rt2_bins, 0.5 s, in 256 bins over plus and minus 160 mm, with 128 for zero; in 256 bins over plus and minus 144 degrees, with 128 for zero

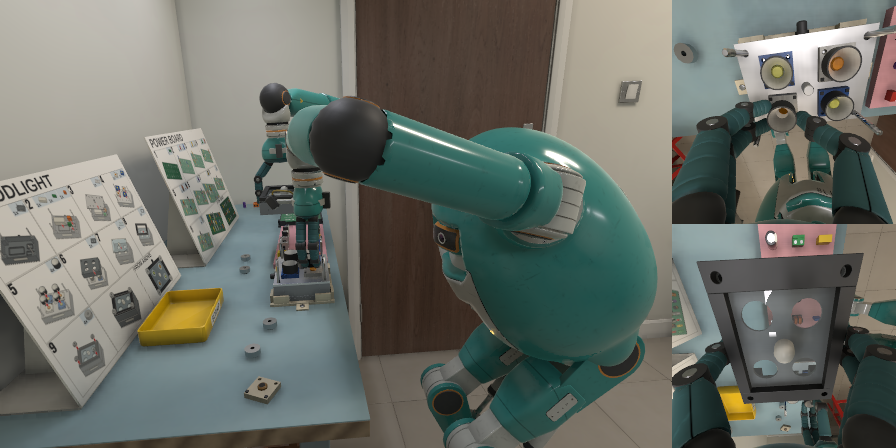R 505 -195 159, -3 0 -100, -100 -1 3, 105, tips 0 -62 146, 12 60 147, -12 60 147. L 442 36 81, -1 0 -100, -17 -98 0, 24, tips 0 20 144, 12 -21 146, -12 -20 146. Base. Camera 437 776 365, -6 -96 -28, -100 7 -3

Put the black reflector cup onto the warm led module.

0 128 128 128 128 128 128 73 128 128 128 128 128 128 128 128 128 128 128 125 128 128 128 236 128 128 128 128 128 128 128 128 128 128 128 128
